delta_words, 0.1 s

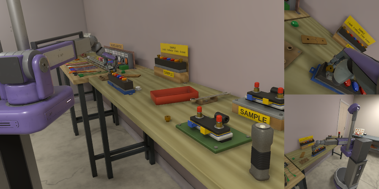R -229 296 1587, 0 100 0, 95 0 32, 15, tips 14 33 121, 24 64 123, 6 62 122, -8 29 70, -16 30 60. Base. Camera 387, -2 29 96, 100 8 0

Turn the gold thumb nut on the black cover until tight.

R right 1 up 1 away 1 tipnear 1 cw 29 close 15t502508498i499495499m500496499r500500499l500501500 B500500500
